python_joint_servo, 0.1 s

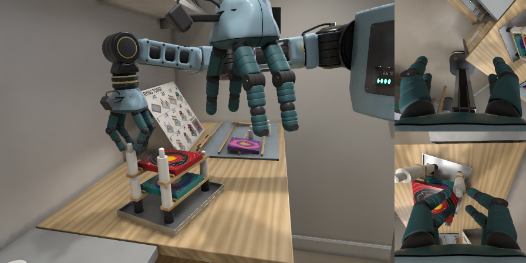R joints 83 34 -68 54 74 -100 54, 611 -304 183, 0 0 -100, 81 -59 0, 25, tips 18 -21 131, 19 20 131, -19 18 131, -19 -18 131. L joints 107 17 -87 77 -76 101 -28, 497 40 303, 0 0 -100, 0 -100 0, 112, tips 19 66 131, 19 -66 131, -19 -66 131, -19 66 131. Torso joints 711. Base. Camera 667 341 372, -31 -91 -26, -94 34 -6
right.servo_j([1.444, 0.588, -1.195, 0.936, 1.295, -1.747, 0.934])
right.gripper.move(0.025)
right.move_thumb(0.018, -0.021, 0.131)
right.move_index(0.019, 0.020, 0.131)
right.move_middle(-0.019, 0.018, 0.131)
right.move_ring(-0.019, -0.018, 0.131)
left.servo_j([1.871, 0.296, -1.526, 1.339, -1.320, 1.763, -0.497])
left.gripper.move(0.112)
left.move_thumb(0.019, 0.066, 0.131)
left.move_index(0.019, -0.066, 0.131)
left.move_middle(-0.019, -0.066, 0.131)
left.move_ring(-0.019, 0.066, 0.131)
torso.move(0.711)
base.move(0.000, 0.000, 0.000)

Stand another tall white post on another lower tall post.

right.servo_j([1.474, 0.583, -1.187, 0.930, 1.298, -1.780, 0.933])
right.move_middle(-0.019, 0.020, 0.131)
right.move_ring(-0.019, -0.019, 0.131)
